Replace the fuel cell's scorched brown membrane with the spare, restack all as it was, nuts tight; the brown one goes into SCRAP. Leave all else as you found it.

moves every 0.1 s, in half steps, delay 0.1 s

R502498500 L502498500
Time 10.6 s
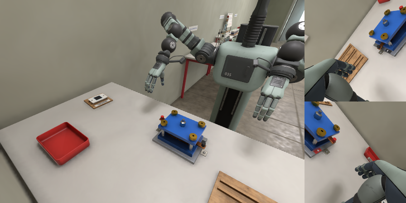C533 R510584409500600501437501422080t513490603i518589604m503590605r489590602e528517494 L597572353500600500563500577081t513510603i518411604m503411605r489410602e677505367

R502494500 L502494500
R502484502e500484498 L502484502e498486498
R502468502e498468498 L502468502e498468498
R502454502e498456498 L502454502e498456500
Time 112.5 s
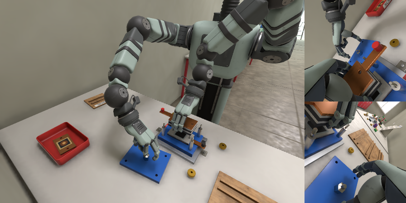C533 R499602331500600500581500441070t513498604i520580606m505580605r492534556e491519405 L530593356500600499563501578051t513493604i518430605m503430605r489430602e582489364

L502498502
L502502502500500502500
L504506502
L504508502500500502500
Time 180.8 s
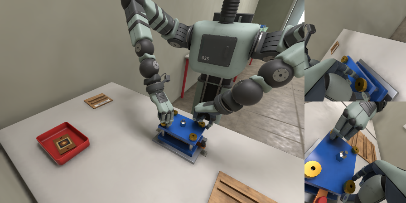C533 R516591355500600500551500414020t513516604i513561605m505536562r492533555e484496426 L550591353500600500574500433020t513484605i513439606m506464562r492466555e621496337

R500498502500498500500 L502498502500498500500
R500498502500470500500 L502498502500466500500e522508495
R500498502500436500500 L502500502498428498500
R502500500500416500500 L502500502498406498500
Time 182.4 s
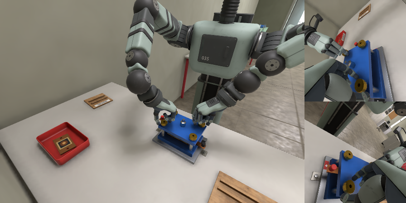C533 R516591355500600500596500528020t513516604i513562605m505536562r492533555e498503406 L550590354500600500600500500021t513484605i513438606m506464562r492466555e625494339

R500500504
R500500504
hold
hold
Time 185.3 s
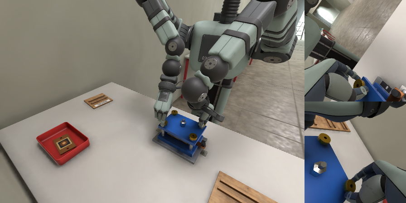C533 R516592355500600500464499407009t509524604i513555605m505538553r492536547e498490415 L551591354501600500431501428008t517475604i514446605m506463553r492464547e578494362

Rt506514496i502487496 Lt495488496i501515495
Rt501505499i500495499 Lt498496499i500505499
R506502500t499500500i500501500 L496500504t500501500i500499500
R506500500t499499500
R504498502 L498496504t499501500
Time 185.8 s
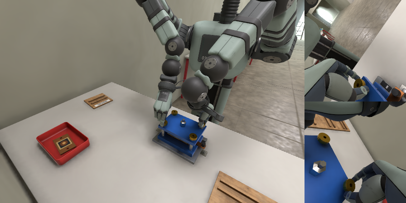C533 R515592355500600500464499407011t509523604i512556605m505538553r492536546e498490415 L551591354500600500430500428010t518475604i514444606m506463553r492464547e578494362

R504488502t501499500i500500499 L500488504t499501500i500501500
R504478502t501497500i500502500 L502476502t499503500i500499500
R500462504t502492500i500506500m500499503r500499503 L506462500t498508500i500495499m500501503r500501502
R492452510t502490500i500510500m500499506r500498505 L510452496t497511500i500490499m500500505r500501504
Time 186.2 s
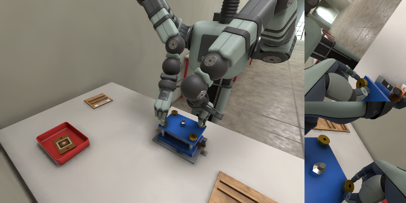C533 R516590355500600500464500407014t509521604i512558605m505538553r492536546e499489416 L550589354500600500430500428013t517477604i514442606m506463553r492464547e579493363

R475446521t502489500i500512500m500499506r500498506 L527448483t497512500i499489499m500501506r500502505
R458448534t502489500i501511500m500500505r500499505 L545450470t497512500i499489500m499500505r500501505
R448454540t501491500i500509500m500500504r500499504 L556454465t498510500i499491500m499500504r500500504
R450462540i500505500e459494572 L554462466r500500503
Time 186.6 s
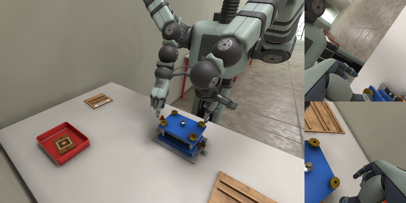C533 R511579359500600500464499407031t512509604i512570605m505536559r492534553e496483426 L556578350500600500431500428031t514490604i513430605m506464559r492466552e585485364

R463472530 L539474472m500500502e510488504
R477484519 L525484483e500498504
R490494508 L512492493
hold
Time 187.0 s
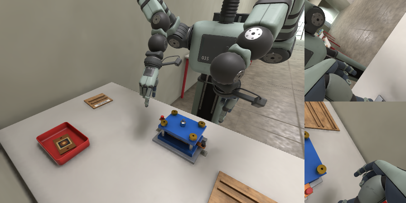C533 R502573366500600500464500407039t512504604i512575605m505536562r492533555e489482439 L564572344500600500431500428040t513497604i513425605m505464562r492466555e588481366

hold
hold
hold
hold
R504496500
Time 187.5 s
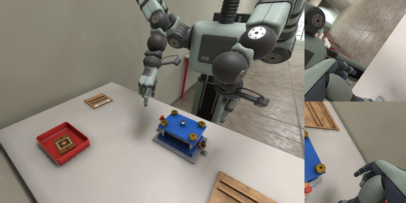C533 R502573366500600500464500407040t512503604i512575605m505536562r492533555e489482439 L564572344500600500431500428040t513497604i513425605m505464562r492466555e588481366

hold
hold
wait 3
L504498500
hold
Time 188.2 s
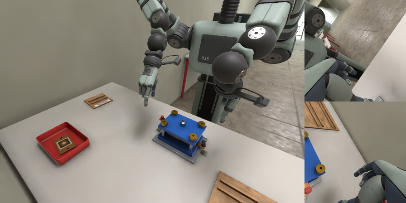C533 R502573366500600500464500407040t512503604i512575605m505536562r492533555e490481439 L564572344500600500431500428040t513497604i513425605m505464562r492466555e588481366

hold
hold
hold
hold
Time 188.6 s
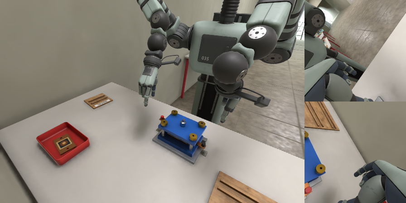C533 R502573366500600500464500407040t512503604i512575605m505536562r492533555e490481439 L565572344500600500431500428040t513497604i513425605m505464562r492466555e588481366

hold
hold
hold
hold
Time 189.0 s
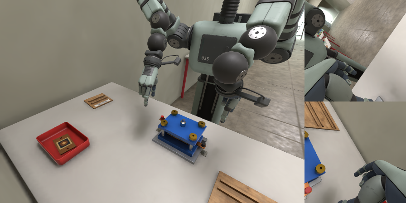C533 R502573366500600500464500407040t512503604i512575605m505536562r492533555e490481439 L565572344500600500431500428040t513497604i513425605m505464562r492466555e588481366

done
